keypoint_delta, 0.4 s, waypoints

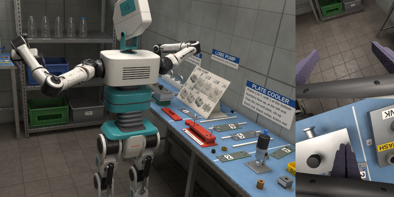R 112 694 2194, -1 100 0, -1 0 100, 1. L -631 499 1659, -6 66 75, 98 -10 17, 128. Base. Camera 833, 3 36 93, 100 -9 0

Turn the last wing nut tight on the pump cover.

R511500508501501452501501547 L500500501
